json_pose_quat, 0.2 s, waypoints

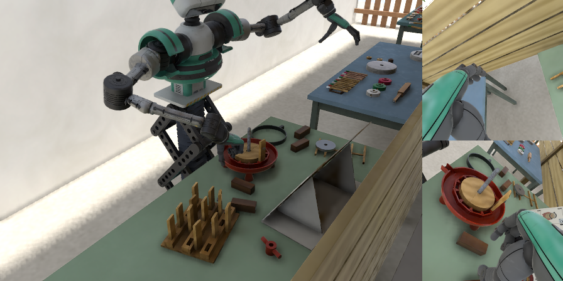R 403 -278 942, 0 3 -100, 3 100 3, 29, tips 15 17 124, 15 77 125, 6 44 74, -10 40 66, -21 39 60. L 485 457 1193, -1 0 -100, -94 -34 1, 96, tips 15 32 111, 21 -125 111, 4 -125 113, -12 -126 108, -30 -122 88. Base. Camera 1064 -1177 1695, -54 66 -52, 78 62 -3
{"right": {"position": [0.403, -0.278, 0.942], "rotation": [0.002, -0.015, -1.000, -0.013], "gripper": 0.029, "thumb": [0.015, 0.017, 0.124], "index": [0.015, 0.077, 0.125], "middle": [0.006, 0.044, 0.074], "ring": [-0.010, 0.040, 0.066], "little": [-0.021, 0.039, 0.060]}, "left": {"position": [0.485, 0.457, 1.193], "rotation": [0.004, 0.819, -0.574, -0.002], "gripper": 0.096, "thumb": [0.015, 0.032, 0.111], "index": [0.021, -0.125, 0.111], "middle": [0.004, -0.125, 0.113], "ring": [-0.012, -0.126, 0.108], "little": [-0.030, -0.122, 0.088]}, "base": [0.000, 0.000, 0.000]}

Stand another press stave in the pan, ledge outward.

{"right": {"position": [0.398, -0.332, 0.934], "rotation": [0.006, 0.007, -1.000, -0.010], "gripper": 0.028, "thumb": [0.015, 0.016, 0.124]}, "left": {"index": [0.021, -0.125, 0.112], "middle": [0.004, -0.125, 0.112], "ring": [-0.012, -0.127, 0.109]}}
